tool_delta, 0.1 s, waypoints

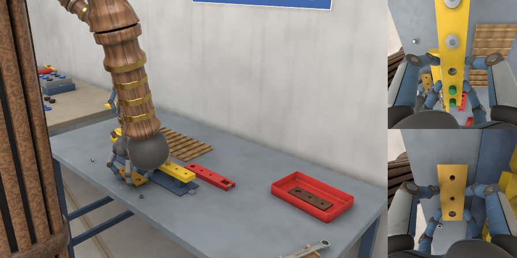R -238 709 1236, 0 100 0, 100 0 0, 78, tips 0 -50 178, 48 3 178, 3 48 178, -47 -3 178. L -276 541 1492, 0 100 0, 0 0 100, 80, tips 0 50 178, 50 -1 178, 1 -49 178, -49 2 178. Base. Camera 735, 0 38 92, 100 0 0

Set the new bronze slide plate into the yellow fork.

R500500497500500500484t500514496i481486493m488483494r518511493 L500500496500500499485t500486496i481512493m488517494r517488494 B500500500
